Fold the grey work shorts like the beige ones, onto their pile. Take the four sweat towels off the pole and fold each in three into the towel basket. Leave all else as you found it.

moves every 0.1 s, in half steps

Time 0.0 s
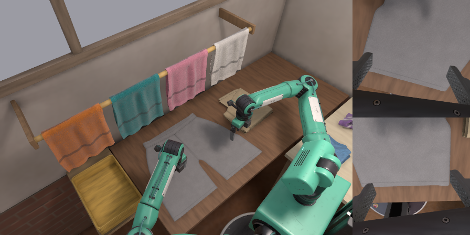C550 R572773448500600500570500572110e656730486 L487780393500600500570500572110e460736305

R500498498 L500498498
R500492498500504500500 L499492496500504500500
R497482497500510500500 L494480491500510500500
R493468494500520500500 L489464483500520500500
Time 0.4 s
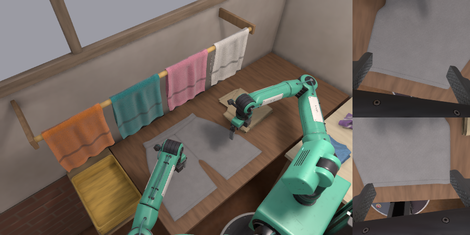C550 R571771448500600499573500568110e656729486 L486777392500600500573500568110e460736305

R489456494500528500500 L484452478500528500500
R487450493500530500500 L483448476500530500500
R487448493500532500500 L481446475500532500500
R487448493500532500500 L480444477500532500500
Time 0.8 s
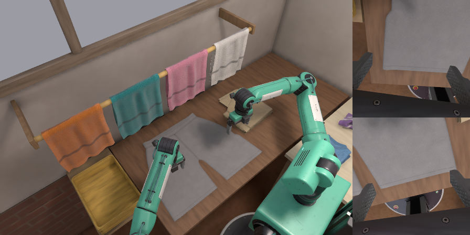C550 R568761447500600499587500549110e652724485 L482766387500600500587500549110e460733300

R485448493500532500500e481466492 L481444475500532500500e504474480
R487450493500532500500 L481444475500532502500e507458475
R489448494502532500500 L481444473500532502500e509456475
R489448496502534500500 L481442475500532500500e511456478
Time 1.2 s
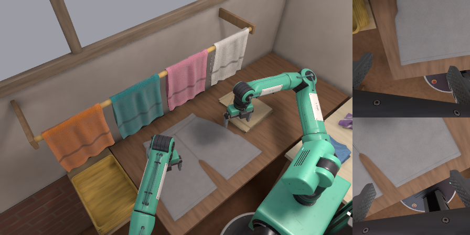C550 R565750446500600500596500527110e649716483 L478754382500600500596500527110e461725295

R487450493500532500500 L480444477500532500500e512458480
R485448495500532500500 L481444475500532500500e513460478
R487448493500532502500 L481444475500532500500e514460481
R487450493500532502500 L483444476500532502500e516458481
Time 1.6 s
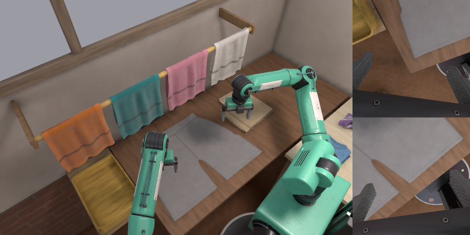C550 R562739444500600500600500503110e645709480 L473743377500600500600500503110e464716290

R489448494500534500500 L483442476500534502500e519454479
R489448496500532500500e486460481 L481444475500532500500e518460483
R487448493500532500500e493450474 L481444475500532500500e517462485
R487450493500532500500e491450474 L483444476500532500500e522458484
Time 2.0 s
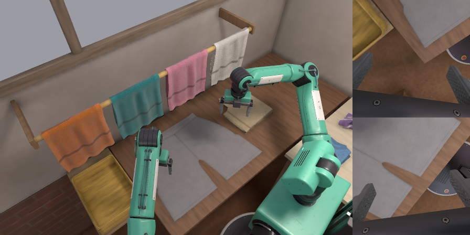C550 R559729444500600500598500479110e643701476 L469731372500600500598500479110e468708285

R487448493500532500500e489458477 L483444476500532502500e524452485
R489450494500532500500 L483444476500532502500e525454487
R489450496500532500500e489464475 L480444477500532500500e527456489
R489450496502532500500e493454466 L481444475500532500500e529456490
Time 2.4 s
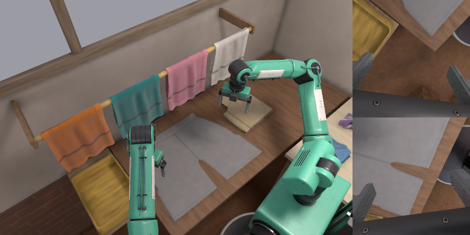C550 R556718443501600499590499456110e641692471 L465719367501600500590500456110e474698281

R487448493502532502500e493452464 L483442476500532502500e530456492
R489448494500532502500e488462469 L483442474500532502500e530458494
R489448496500532500500 L483444476500532500500e520470500
R489456496500528500500 L486452481500528500500
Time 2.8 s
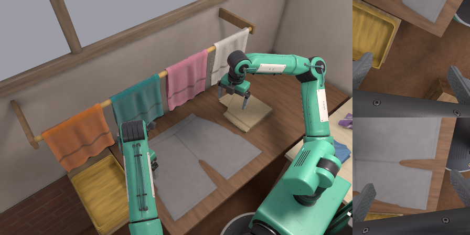C550 R553707442500600500577500436110e639683463 L461708362501600501577500436110e480690279

R491466496500522500500 L489464485500522502500
R496480499500514500500 L494478491500512502500
R502490498 L499488496
hold
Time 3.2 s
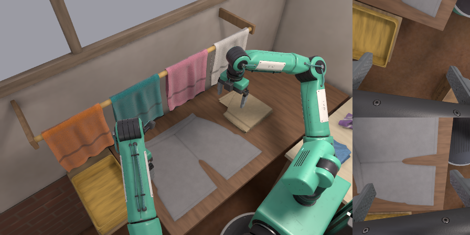C550 R552704441500600500571500430110e637680461 L459704360500600501572500430110e480689279

hold
hold
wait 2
R504498499 L506496499
hold
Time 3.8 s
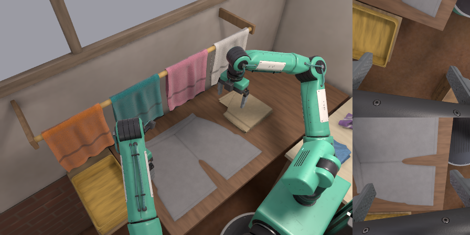C550 R552704441500600500571500430110e638680461 L459704360500600500572500430110e480689279

hold
hold
R508508500500494500500 L512508511500496500500
R516520499500488500494 L524520523500488500494
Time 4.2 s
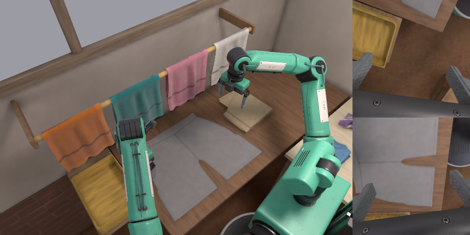C550 R553705441500600500573500432110e638681461 L461705362500600500573500432110e480689280

R524534501500480500500 L536532540500480500500e500492520
R530544502500474500496 L544542552500474500495e502490527
R532548503500472500500 L549546558500472500500e501490533
R532548503500472502496 L549548556500472500496e500492537
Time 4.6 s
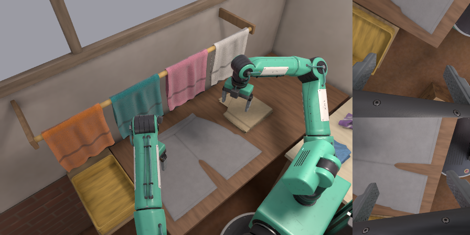C550 R558714442500600500585500447096e643686466 L469714373500600500585500447096e480687284

R531548500500472500500 L548546555500472500500e502490539
R533550499500472500496 L548546555500472500496e503490542
R531548498500472500500 L548546555502472500500e505490546
R531546500500472500496 L549548556502474500496e505492546
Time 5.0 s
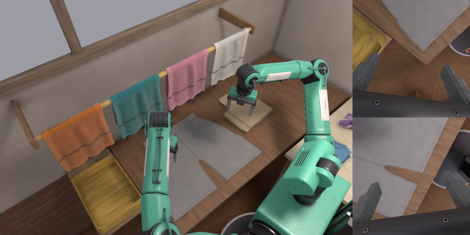C550 R565725442500600500594500466088e649693471 L479725385499600500594501466088e481685293

R531548500500472500500 L548548555502472498500e505490552
R531548500500472500495 L548546555500472498496e507490555
R531548500500472500500 L548546555500472500500e510492557
R531548500500472500496 L548548555500472500496e512494560
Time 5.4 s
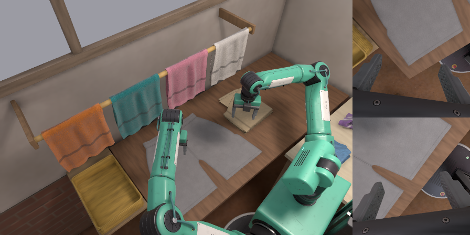C550 R571736442500600500599500486079e655700475 L489735398500600499599500486080e483682304

R531548498500472500500 L548546555502472500500e514494560
R531546498500472500496 L548546553502472500496e515494563
R531548498500472500500 L548548553500472500500e517496565
R529548500500472500496 L546546555500474500496e518500567
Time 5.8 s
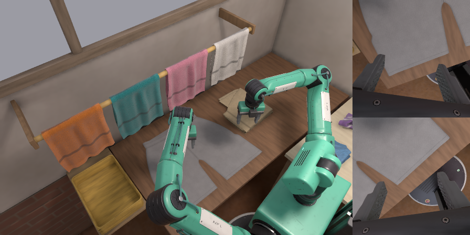C550 R578747442500600500600500507071e661707478 L499745410500600499600500507072e487681317

R529548500500472498500 L546546555502472500500e520502568
R531548498500472498496 L546548555502472500496e522504568
R531548498500472500500 L546546553502472500500e524506569
R529548498500472500496 L546546553502472498496e528508569
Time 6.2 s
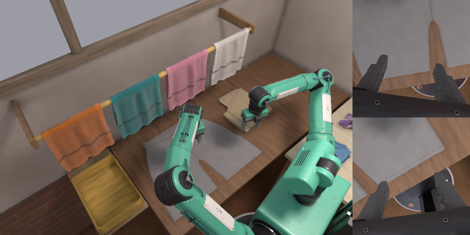C550 R584757443500600500596500528063e667715480 L509756422500600500596501528064e492681331

R529548498500472500500 L548546555502472498500e526514571
R529546500500472500496 L546546555500474500495e511532572
R529548500500472500500 L546548555500472500500e513538572
R529548500502472500496 L546548555502472500496e524530569
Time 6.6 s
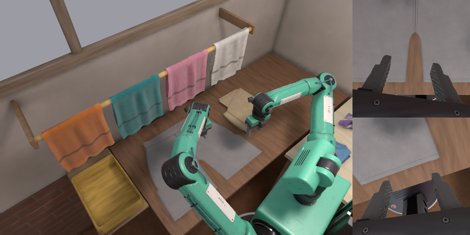C550 R590768443500600500588500547055e674722481 L518766435500600499588500547055e496686346

R529546498502472500500 L546546553502472500500e535524567
R531546496500472500496 L548546553502472500496e539524568
R531548498500472498500 L548546555502472500500e537532567
R529548500500472500496 L548546555502472500496e525548565
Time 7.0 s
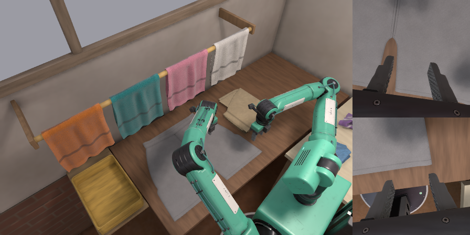C550 R597778443500600500576500565047e681729480 L528776447500600499577501564047e504691360

R527548498500472500500 L546546553502472498500
R529548498500472500500 L544546552500474498500
R523536499500478500500 L536536542500478500500e527544547
R517524497500484500500 L527526528502484500500e511542533
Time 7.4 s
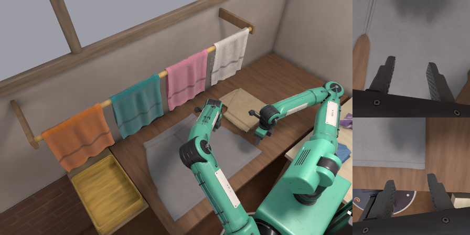C550 R602788444500600500563501578047e687735478 L537785457500600499564501577047e510701372

R509512496 L514512513502492500500e502528519
R503502497502498498497
hold
R500498498500500500500
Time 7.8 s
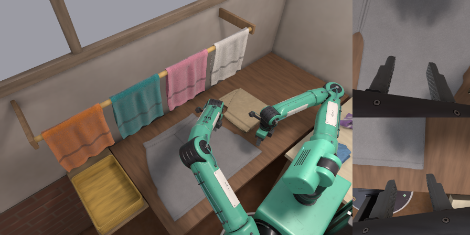C550 R603789443500600500561500579044e688736478 L538787458500600499562500578047e510704374

hold
hold
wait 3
R499498496 L499498496
R497498495 L497498495
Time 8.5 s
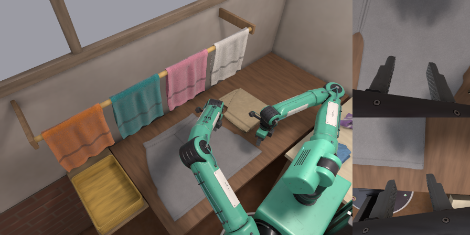C550 R603789443500600500561500579044e688736478 L538787458500600499562500578047e510704374

hold
hold
hold
R500498498 B501501499
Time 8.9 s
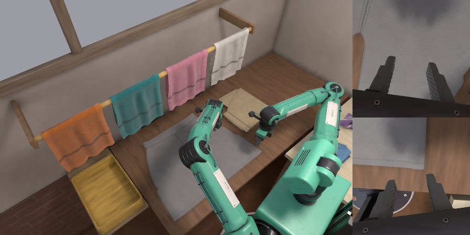C550 R602789443500600500561500579044e688736478 L538787458500600500562500578047e510704374

B506506491
B516516476
B528526459
B537533448
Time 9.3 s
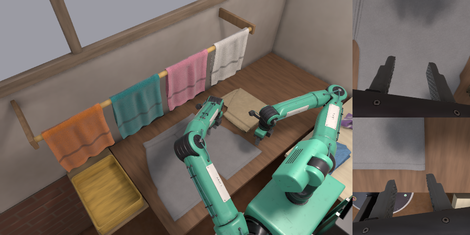C550 R601789444500600500568500573044e688736473 L538786465500600500569500573047e504704381

B540537443
B538536445
B533531452
B524522465
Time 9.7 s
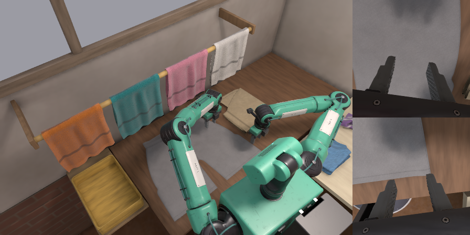C550 R597789446500600500578500562044e689736461 L537787476500600499579500561047e492704399

B513512480
hold
hold
hold
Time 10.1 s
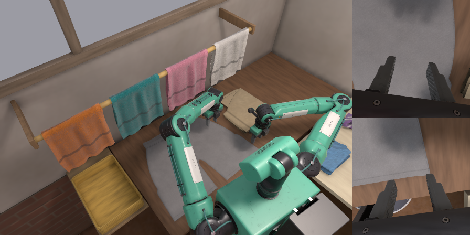C550 R598789447500600500580500561044e689736458 L539786478500600500580500560047e490703403

hold
R496506499 L492508507
R498512498 L489516512
R500520498 L485526521
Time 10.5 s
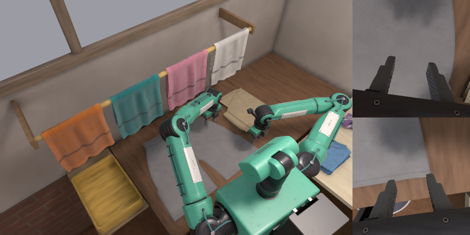C550 R597791447500600500580500561044e689737458 L537789480500600499580500560047e490705404

R500526498 L480530528
R498528500 L477534532
R498528500 L474532533e495558522
R498526500 L474532535
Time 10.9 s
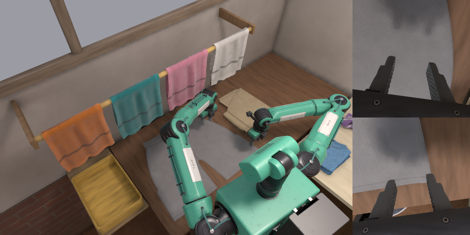C550 R597797447500600500580500561044e689739459 L532797487500600499580500560047e490715408

R498526498 L474530535
R500524498 L474528535
R500524498 L474526535
R498522500 L471524541
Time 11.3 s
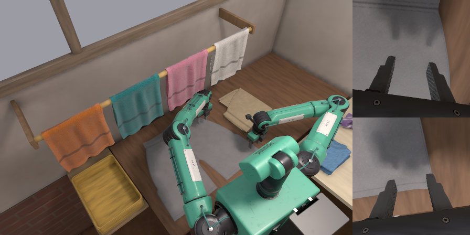C550 R597803447500600500580500561044e688741459 L526803496500600499580501560047e492725411

R498520502 L468520546502500500500e525564518
R500518502 L467518550
R500518500 L468518546
R500522498 L474520535
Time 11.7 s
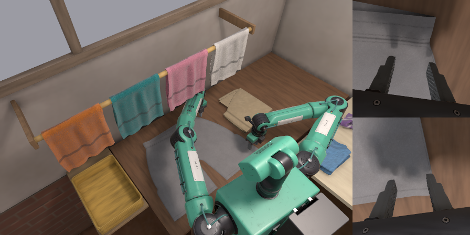C550 R597807448500600500580500561044e688742459 L519808506500600499580500560047e499738415

R500526498 L483524523
R498526498 L492526510
R498524498 L498524502502500500500
R498514498 L498514498
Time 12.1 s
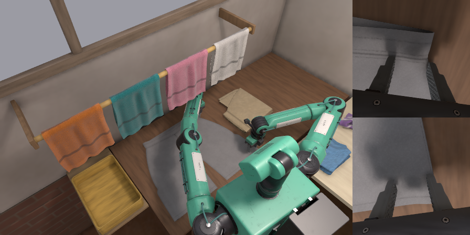C550 R597813448500600500580500561044e688744460 L517813509500600499580500560047e505746417

L499504496
hold
hold
hold
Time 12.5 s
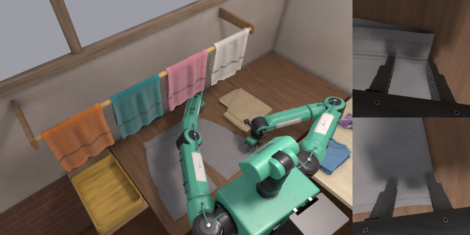C550 R597813448500600500580500561044e687745460 L517814509500600500580500560047e505746417

hold
L501496494
hold
hold
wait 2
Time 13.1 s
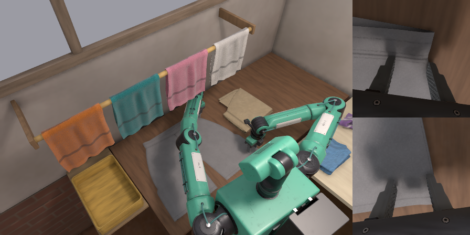C550 R597813448500600500580500561044e688745460 L518814509500600500580500560047e505746417

R500500498 L499500494
R500502498 L499502494
R498504498 L499502496
R498502498 L499504496
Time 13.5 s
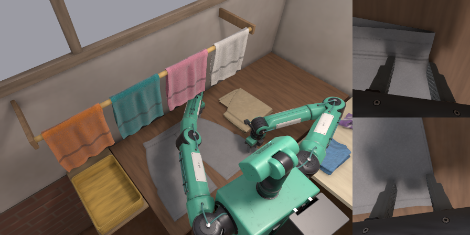C550 R597814448500600500580500561044e687745460 L517814509500600500580500560047e505746417

R500502498 L499504496
R500502498 L499504496
R498504498 L501504496500500500497
R498504498 L501504494
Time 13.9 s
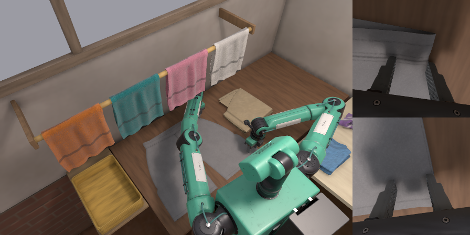C550 R597815448500600500580500561044e687745460 L517816509500600500580500560044e505747417

R498504498 L499504494
R498502498
R500502498 L501504496
hold
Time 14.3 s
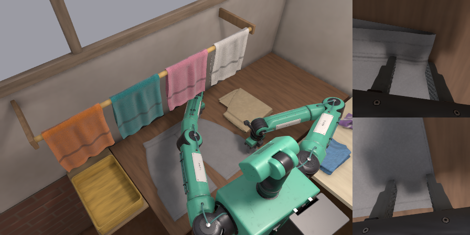C550 R597816448500600500580500561044e687745460 L517816509500600500580501560044e506747417

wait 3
R498502498
hold
R500502498
hold
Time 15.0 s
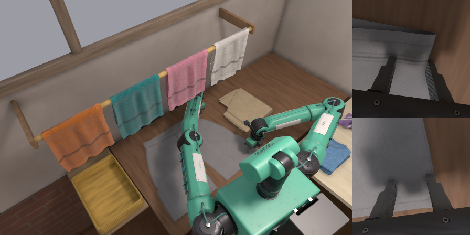C550 R597816448500600500580500561044e687746460 L517816509500600500580501560044e506748417

R498504498500500498492 L501502494500500498493
R497504497 L499504494
R495502495500500500495 L495504493500500498494
R495502495 L493504492
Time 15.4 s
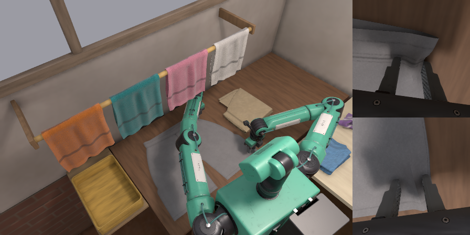C550 R596816447500600500580500561032e687745461 L517816508500600500580500560031e505747417

R495504495500500500493 L493504492500500500494
R493502492 L494504491
R493502492500500498494 L494504491500500498494
R493504492 L492502490
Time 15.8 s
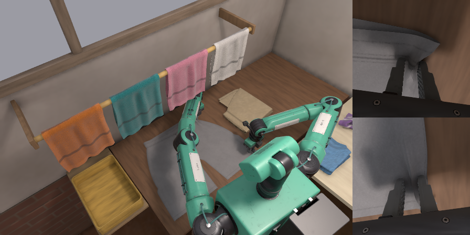C550 R595816447500600500580500561019e685745462 L516816507500600500580500560019e502746416

R493504492500500500493 L493504492500500500494
R493502492 L493504492
R495502493500500500496 L493504492500500500495
R495504493 L491504492
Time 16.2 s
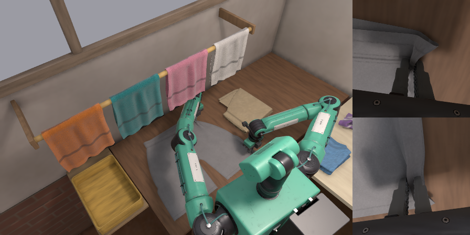C550 R594816446500600500580500560009e683745463 L515816506500600500580500560008e499745416

R493504492500500500495 L493504492
R493502492498500500495 L491504492
R493502492 L491504492
R495504493500500500500
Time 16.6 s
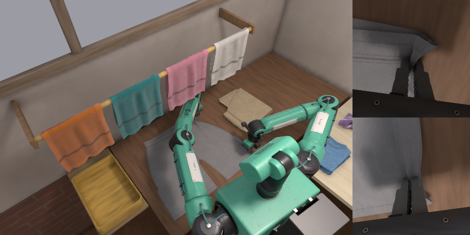C550 R593816445500600500580500560002e682745464 L514816506500600500580500560008e497744415

hold
hold
R499502496
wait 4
R499486496498500500500 L497494495502500498500
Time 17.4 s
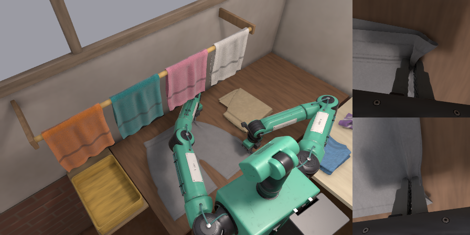C550 R593816445500600500580500560002e682745464 L514816506500600500580500560008e496744415

R499470494497500497500 L497486493503500495500
R497464493497500497500 L495480493503498495495
R496466491497500497500 L495478493503500495500
R493466492497500497500 L497478493505500495500
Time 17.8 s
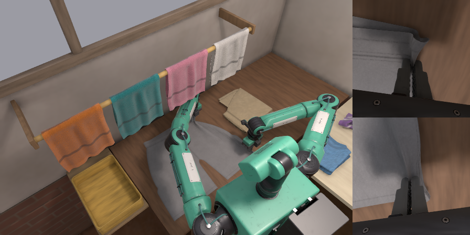C550 R592810444502600498580500560002e681743465 L513813505503600502580496560005e491741414

R490466492497500497500 L495480493505500495500
R488468489497500497500 L493482492506500493500
R486472487497500497500 L490482492506500491500
R484472486497500497500 L490480492508500490500
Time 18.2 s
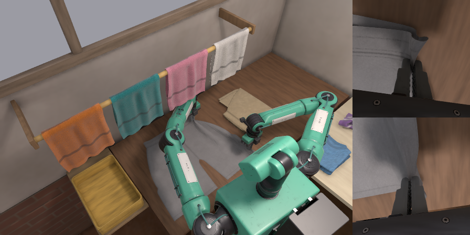C550 R590803442503600495580500560002e678740467 L512809504508599506579490560005e484737411

R483472486497500497500 L490482490509500488500
R483472486 L488484489509500486500
R481472484497500497500e468480514 L488484489509500486500
R479474481e466476513 L488482489511500486500
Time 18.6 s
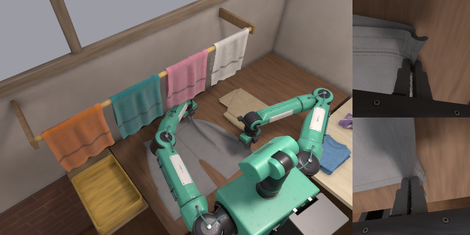C550 R586798440505600493580500560002e672737470 L510806502517598513578478559005e474736407

R477474481497500497500 L486484487511500486500e456496476
R476476479497500497500 L484484486509500486500e460498477
R474476478497500497500 L484484486509500486500
R472476478497500497500 L483486486511500488500
